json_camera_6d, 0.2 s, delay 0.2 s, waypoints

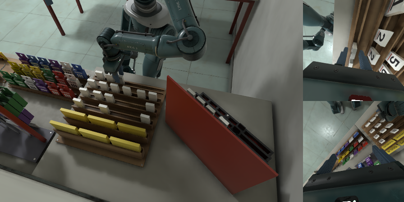R -375 -364 640, 4 55 84, 65 62 -44, 110. L -146 -111 850, 5 54 84, -29 81 -50, 34. Base. Camera 695, -4 -55 -84
{"right": {"position": [-0.375, -0.364, 0.640], "rotation": [0.758, -0.563, 0.329, 0.651, 0.619, -0.439], "gripper": 0.110}, "left": {"position": [-0.146, -0.111, 0.850], "rotation": [0.955, 0.220, -0.202, -0.293, 0.814, -0.501], "gripper": 0.034}, "base": [0.000, 0.000, 0.000]}

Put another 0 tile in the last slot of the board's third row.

{"right": {"position": [-0.375, -0.364, 0.640], "rotation": [0.758, -0.563, 0.330, 0.651, 0.619, -0.439], "gripper": 0.110}, "left": {"position": [-0.146, -0.111, 0.850], "rotation": [0.950, 0.234, -0.208, -0.308, 0.811, -0.497], "gripper": 0.000}, "base": [0.000, 0.000, 0.000]}
